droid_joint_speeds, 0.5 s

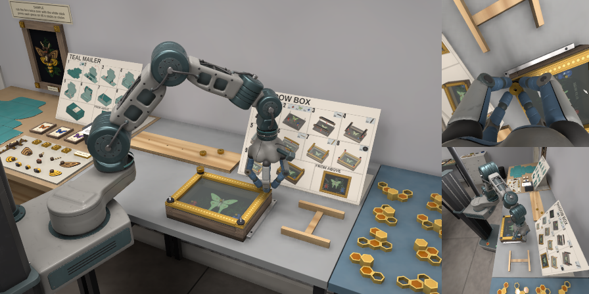R joints -17 56 35 90 0 55 -165, 557 -227 84, 0 0 -100, -59 81 0, 25, tips 0 -22 158, 23 0 158, 0 22 158, -22 0 158. Torso joints 576. Base. Camera -345 -940 846, 62 62 -48, 69 -72 -4

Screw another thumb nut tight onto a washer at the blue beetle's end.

[-0.06, 0.06, 0.02, -0.03, 0.01, 0.01, 1.42, 0.96, 0.000, 0.016, -0.007, -0.018, 0.000, -0.007, 0.000, -0.019, -0.008, 0.019, 0.000, -0.008, 0.000, 0.000, 0.000, 0.000]
